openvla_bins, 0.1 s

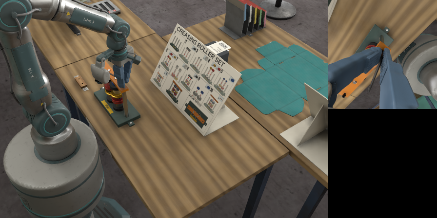R -162 -100 1365, 0 71 71, -57 58 -58, 4. Base. Camera 1111, 0 -70 -71

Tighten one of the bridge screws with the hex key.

128 128 128 128 149 149 0 128 128 128
